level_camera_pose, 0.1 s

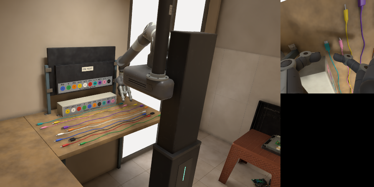R -99 611 1639, 2 100 -4, 40 -4 -91, 30, tips 0 -28 158, 30 125 157, 0 26 160, -30 125 157. Base. Camera 675, 3 33 94, 100 -8 0
R475653660502600496540496409030t500500500i500500500m500500500r500500500 B500500500

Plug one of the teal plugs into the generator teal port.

R475653660502600497541496409030
